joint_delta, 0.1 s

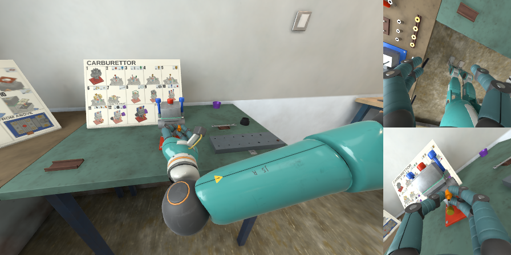R joints 58 24 -88 91 -39 -88 -126, 545 -24 88, 100 0 0, -1 -82 -57, 3, tips 0 -11 145, 12 11 146, -12 8 146. L joints 79 94 -66 120 -79 84 -24, 373 340 222, 1 -1 -100, 35 -94 1, 95, tips 0 56 146, 12 -55 147, -12 -56 147. Torso joints 481. Base. Head -9 29. Camera 198 -14 283, 87 -13 -48, -15 -99 0

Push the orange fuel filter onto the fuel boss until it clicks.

R502501502497502504501497t500519490i500485493m500482491 L500499500499500500500500t500500500i500500500m500500500 B500500500 E501500
